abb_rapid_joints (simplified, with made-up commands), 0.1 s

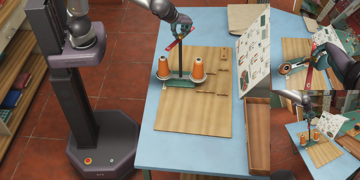R joints 47 21 29 98 29 48 -76, 530 -95 298, 0 0 -100, 80 61 0, 19, tips 17 29 124, 23 64 125, 6 64 125, -10 42 56, -22 42 51. Torso joints 773. Base. Camera 465 -1248 1186, -10 68 -73, 99 3 -11
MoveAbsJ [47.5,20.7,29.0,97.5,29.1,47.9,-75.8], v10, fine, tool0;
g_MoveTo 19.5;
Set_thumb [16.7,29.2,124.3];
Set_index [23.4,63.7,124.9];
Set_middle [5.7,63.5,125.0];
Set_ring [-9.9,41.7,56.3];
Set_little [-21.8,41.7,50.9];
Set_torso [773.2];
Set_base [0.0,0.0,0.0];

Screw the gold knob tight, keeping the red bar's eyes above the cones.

MoveAbsJ [48.8,24.5,30.9,93.2,27.8,55.2,-83.9], v200, fine, tool0;
g_MoveTo 4.9;
Set_thumb [16.7,56.2,114.0];
Set_index [21.6,51.8,120.9];
Set_middle [5.6,50.2,119.1];
Set_ring [-10.0,42.6,56.0];
Set_little [-21.2,41.1,51.2];
